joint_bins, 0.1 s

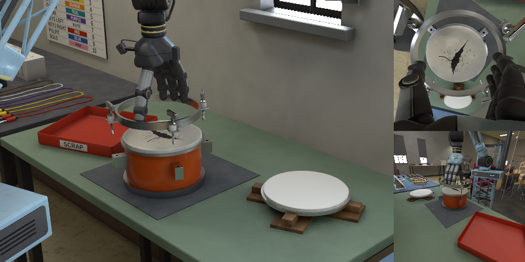R joints 30 33 41 104 -28 52 18, 705 11 1009, 1 0 -100, 99 10 1, 152, tips 0 -91 176, 30 84 180, 0 87 178, -30 84 179. Torso joints 496. Camera -557 -877 1555, 79 49 -37, 52 -86 -3

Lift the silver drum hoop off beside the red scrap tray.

123 129 127 126 128 129 131 255 128 128 128 128 128 128 128 128 128 128 128 128 128
